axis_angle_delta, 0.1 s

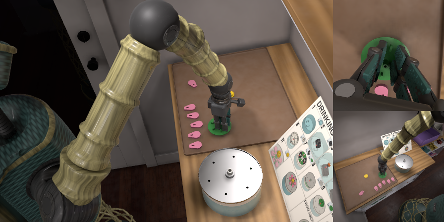R 693 -166 36, 0 1 -100, -90 -43 0, 18. Base. Camera 90 -832 1142, 33 59 -74, 76 -63 -16

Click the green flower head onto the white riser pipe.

position: 0.0 0.0 0.0; gripper: 0.0
base: 0.0 0.0 0.0
